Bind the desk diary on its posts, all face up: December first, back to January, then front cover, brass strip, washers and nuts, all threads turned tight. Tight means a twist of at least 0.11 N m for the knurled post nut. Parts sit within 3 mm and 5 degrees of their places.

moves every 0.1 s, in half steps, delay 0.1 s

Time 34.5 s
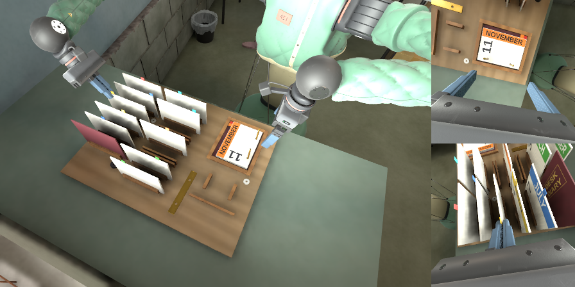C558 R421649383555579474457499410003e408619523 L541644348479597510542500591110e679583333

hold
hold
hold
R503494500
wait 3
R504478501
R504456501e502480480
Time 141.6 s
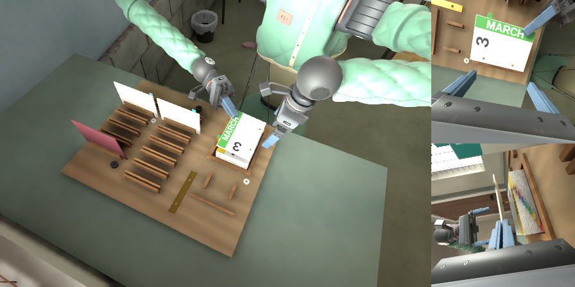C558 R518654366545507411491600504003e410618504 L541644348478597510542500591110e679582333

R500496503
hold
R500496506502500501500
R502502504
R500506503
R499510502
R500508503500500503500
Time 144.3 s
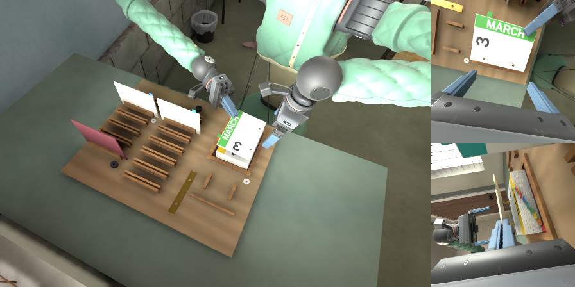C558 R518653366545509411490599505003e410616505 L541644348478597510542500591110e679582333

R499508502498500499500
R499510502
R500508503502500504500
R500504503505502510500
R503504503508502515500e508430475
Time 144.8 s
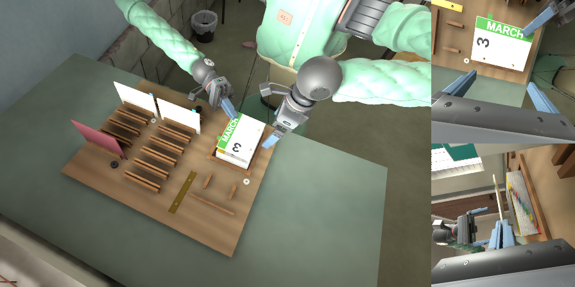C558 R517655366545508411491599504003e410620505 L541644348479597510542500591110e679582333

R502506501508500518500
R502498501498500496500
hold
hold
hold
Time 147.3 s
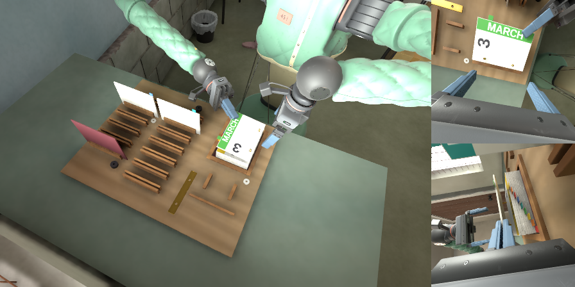C558 R518657367545509411490599505003e410619504 L541644348478597510542500591110e679582333

R503496503505500512500
R503496503508500515500
R503496500507500514500
hold
hold
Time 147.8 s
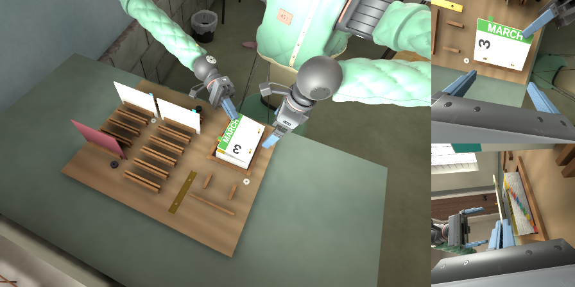C558 R518657366543517412480598509003e412606501 L541644348478597510542500591110e679582333

hold
hold
R502496504500500500513
hold
hold
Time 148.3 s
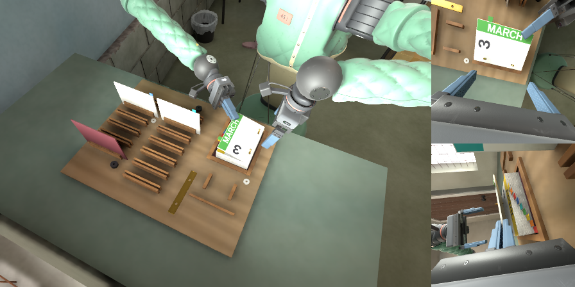C558 R518657366543518412479597510003e412605501 L541644348479597510542500591110e679582333

hold
R496496507
R489494522
R481492539
R472486556499498502500
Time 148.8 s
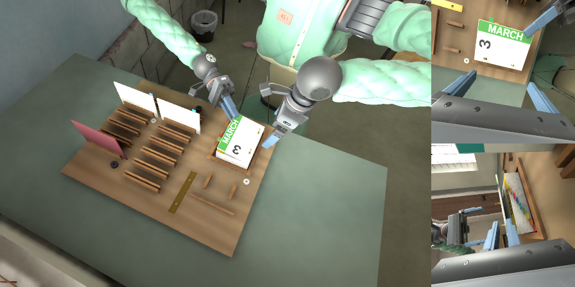C558 R517656369543518412479597510016e411605506 L541644348478597510542500591110e679582333

R466474563495494506503
R463452548490486515500
R464434529484478521506
R464426516482476524500
R464428516483474525500
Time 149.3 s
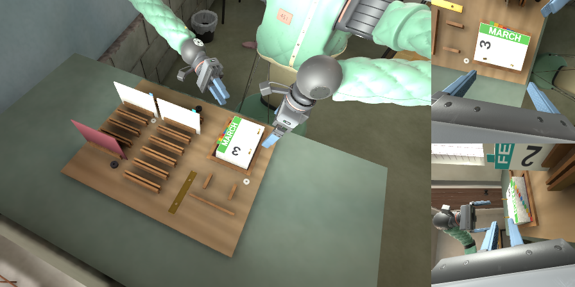C558 R508646381551516416468595498022e409606528 L541643348478597510542500591110e679582333

R466430515483474525500
R466436515483474525504
R465444512483476525500e496564523
R468454509485476526500e498554506
R468462506486474528500e497536497
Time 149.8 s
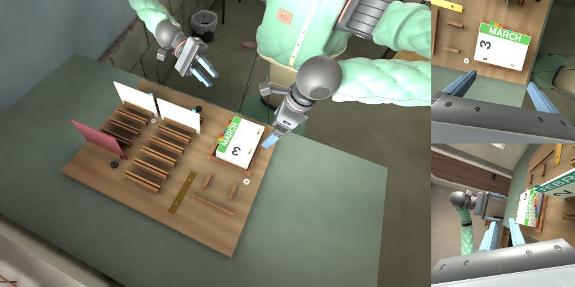C558 R498629384566518427449582475026e408617539 L541644348479597510542500591110e679582333

R470470503486474528500
R470480500488474529500
R472490499491476529503
R470498495491476529500
R470506492492476530500
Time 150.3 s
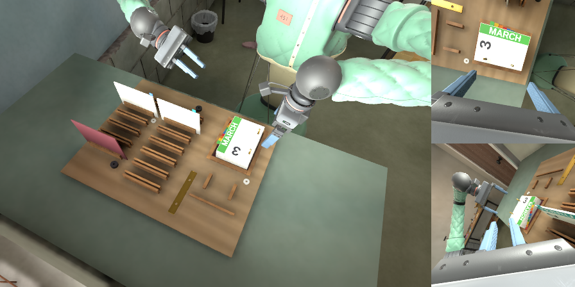C558 R490624384574529439439565456026e408619537 L541644348479597510542500591110e679582333

R471510491491476532500
R471512491491476532500
R470512492492476530500
R470510492494476532500
R468512491494478532500
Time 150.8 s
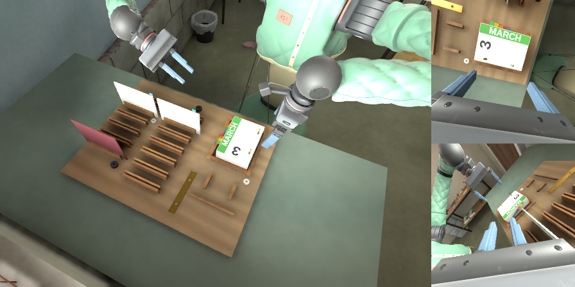C558 R481628382576546454436543437029e408618529 L541644348479597510542500591110e679582333

R468512491492478530500e502484462
R468510491492476530500
R468510491494476532500
R467512489492476533500
R465512491491478532500
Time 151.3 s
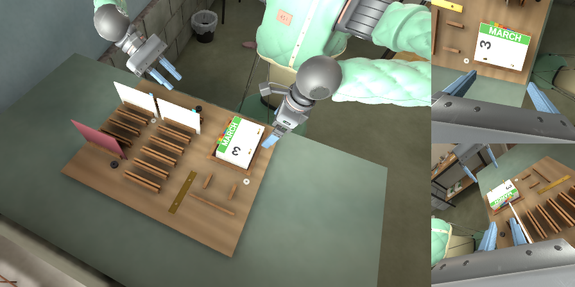C558 R472632379569564466442520421029e408614520 L541644348479597510542500591110e679582334

R465510491492478530500
R470508492495480527500
R477506493496484520500
R486504495497490516500
hold
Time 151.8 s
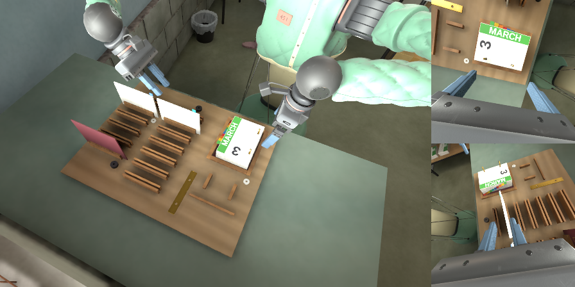C558 R463635376557578473456501410029e409610514 L541644348479597510542500591110e679582334

R500496503
R500496503500500500500
hold
R502502501
R502514501
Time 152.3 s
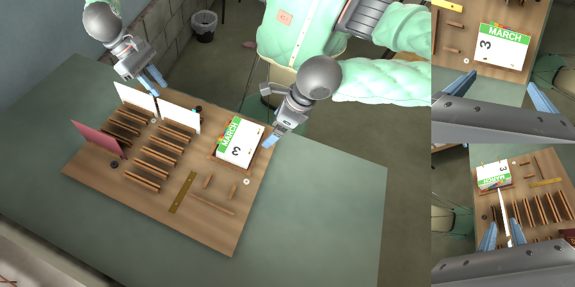C558 R462635376555579474457500410029e409610514 L541644348479597510542500591110e679582334

R502530501
R503546503e499518492
R503552503
R502544501
R502530501
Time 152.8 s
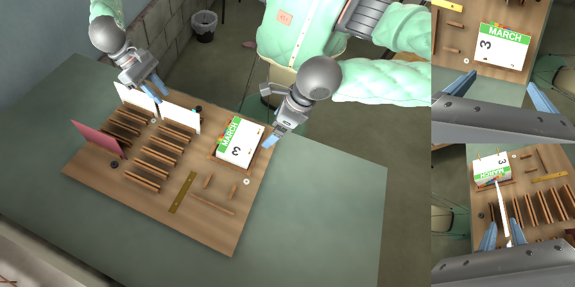C558 R462645376555579474457500410029e409613514 L541644348479597510542500591110e679583334

R502514501
hold
R502496501500500500471
hold
hold
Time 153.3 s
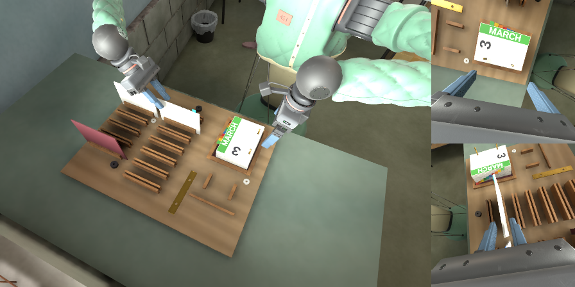C558 R462649376555579474457500410019e409615514 L541644348479597510542500591110e679583334

hold
hold
hold
R502478501
R502456501
R503430503501502496500
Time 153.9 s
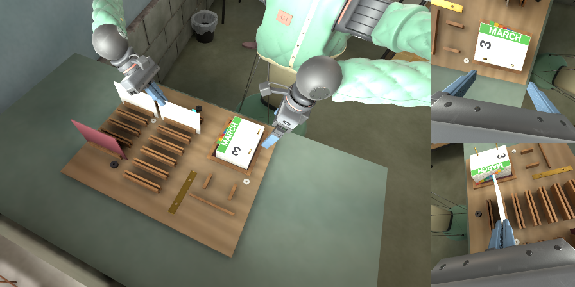C558 R462646376555579474457500410003e409614514 L541644348479597510542500591110e679583334

R504410501502506491500e503474487
R506394500502510489500e505466486
R509386502505512486500e505466488
R516392503507516480500e505474488
R523404501510522474500e504484490
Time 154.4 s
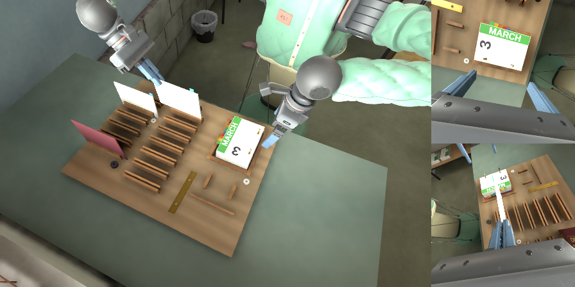C558 R464621376560575472450507413003e410605514 L541644348479597510542500591110e679582334

R528434501509524471500e501496496
R531462504509524471500
R534486503509524468500
R537502503509524468500
R537512503509524471500
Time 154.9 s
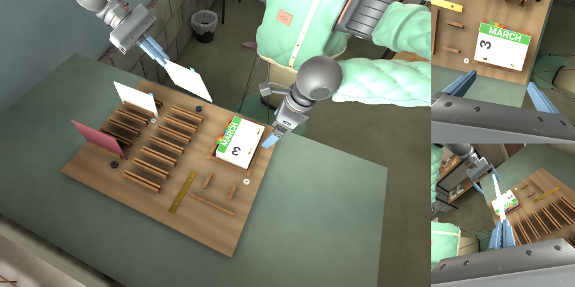C558 R470610376570562465439528426003e410605517 L541644348479597510542500591110e679582334

R537516503509524471500
R537516503509524471500
R538516502511524470500
R537516503509524471500
R537518503509524471500
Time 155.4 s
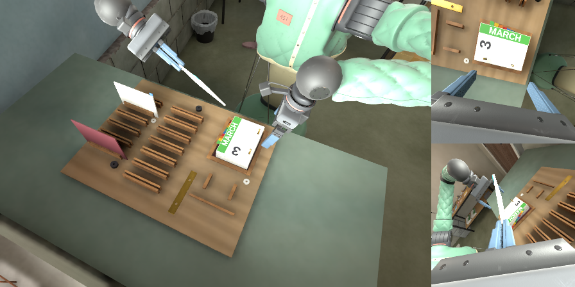C558 R481615376576544452435554446003e408612524 L541644348479597510542500591110e679582334

R536516502509524471500e498514514
R536516502509524471500
R536516502509524471500
R536520502511524470500
R534518503511524470500
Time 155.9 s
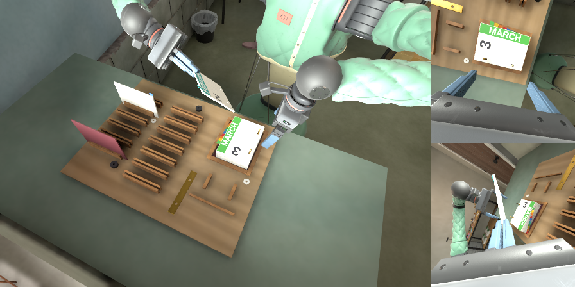C558 R490620377573529438443575466003e408615530 L541644348479597510542500591110e679582333

R534518503511524472500
R536518502511526472500
R537522498509524471500
R541530493509524471500
R545540489509524471500
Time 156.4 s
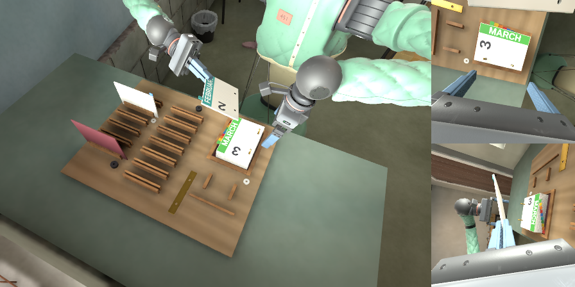C558 R498625377565518426458589484003e408613531 L541644348479597510542500591110e679582333

R550548483509524471500
R554556478511524472500
R558564471510524474500
R557568468510520477500
R545556473507514483500
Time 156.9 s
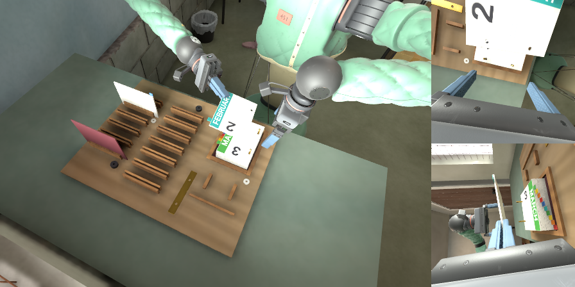C558 R511640371551510414481598500003e409607516 L541644348479597510542500591110e679582333

R529538483504510490500
R514522493500506494500
R506512500
R500508503
R500504503
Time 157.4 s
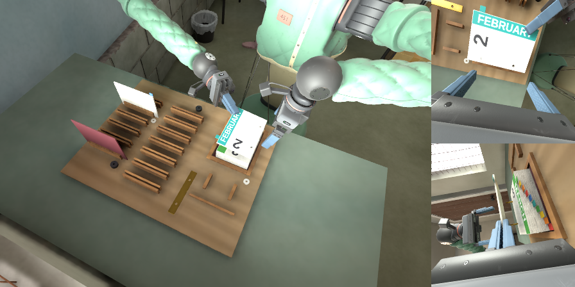C558 R518650366544508411490599504003e410613504 L541644348478597510542500591110e679582333

hold
hold
hold
R500498503
R502500504500498500500
R502504504
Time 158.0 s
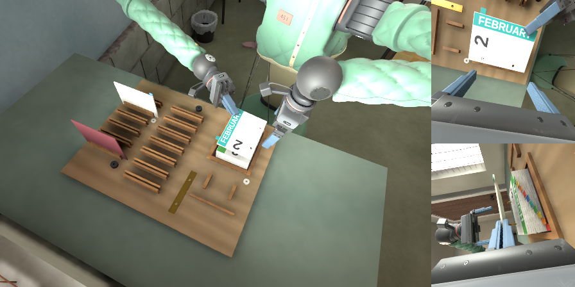C558 R518651366545508411490599504003e410614504 L541644348478597510542500591110e679582333

R500506503
R500508503
R500508503
R500508503
R500508503
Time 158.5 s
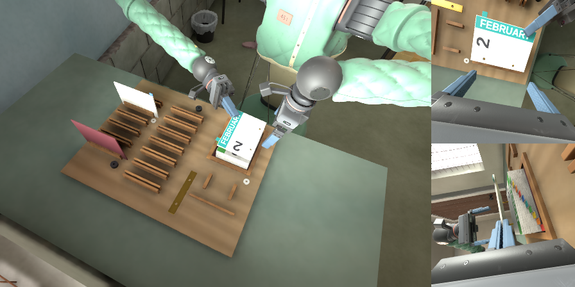C558 R518654367545508411490599504003e410617504 L541644348478597510542500591110e679582333

R502508501
R502508501
R502504501502500504500
R502498501505498510500
R504492501507500514500
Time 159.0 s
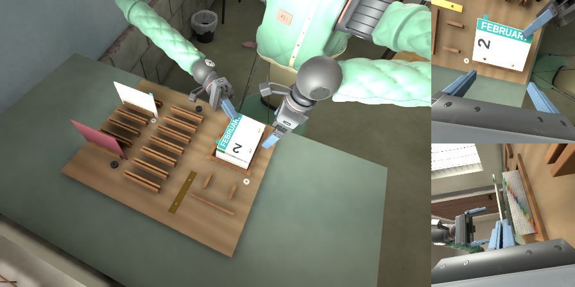C558 R518657367545509411489599505003e410618504 L541644348479597510542500591110e679582333

R504490501507500514500
R504492501505500512500
R502494501
hold
hold
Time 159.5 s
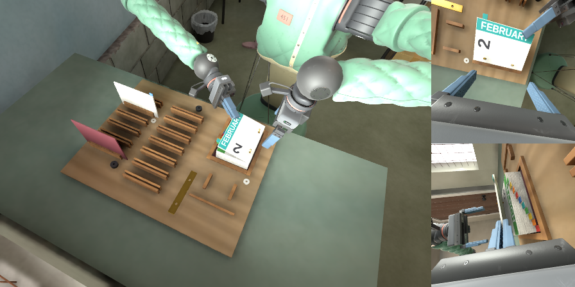C558 R518655367544518412479597509003e412603501 L541644348478597510542500591110e679582333

R500498503
R500498503500500500513
hold
hold
hold
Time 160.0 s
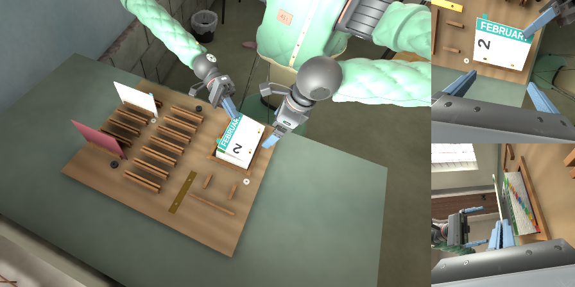C558 R518656366544518412479597510007e412603501 L541644348478597510542500591110e679582333

hold
hold
R496496510
R489494528
R477490547e489506555
R468484560499498502500e488506577
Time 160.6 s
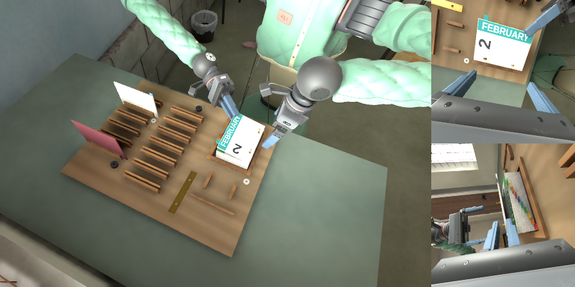C558 R517655369544518412479597510016e412603504 L541644348478597510542500591110e679582333

R464468556493492508503e487508590
R463448539488484516500e491512583
R466434523485476524506e493522571
R466428518483474525500
R461430517483474525500
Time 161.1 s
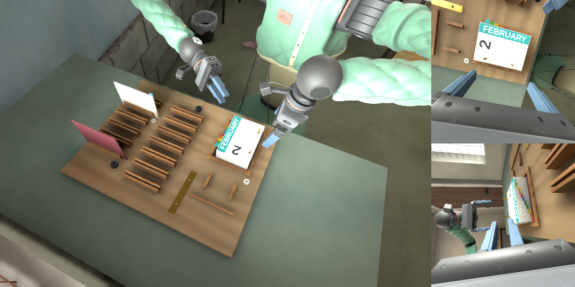C558 R507644381553517417466594497022e409605529 L541644348478597510542500591110e679583333

R461432517483474525500
R459440517482474527504
R457448518483474525500
R454456516485474526500
R450464515486474528500
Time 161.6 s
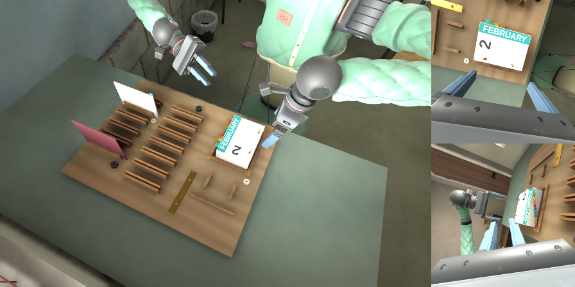C558 R497630384566519427450583477026e409616539 L541644348479597510542500591110e679582333

R448474513486474528500
R444484512488474529500
R440494511491476529503
R437502508491476529500
R434506508492476530500
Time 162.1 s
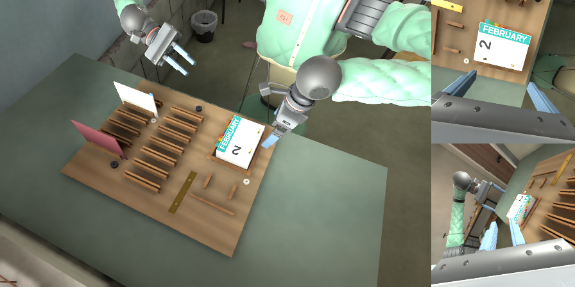C558 R480625388575532442438563453027e409622541 L541644348479597510542500591110e679582333

R431510509491476532500
R431510509491476532500
R434512508492476530500e498490475
R434512508494476532500
R431512509494476532500
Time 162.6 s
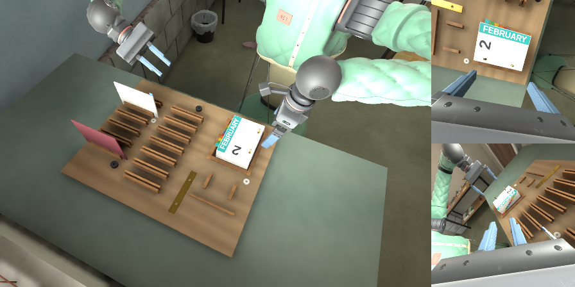C558 R463628390576547455436542436029e408621539 L541644348479597510542500591110e679582333

R431512509492478530500
R431510506492478530500
R430510507492476533500
R430510507492476533500
R432510507492476530500e500486473
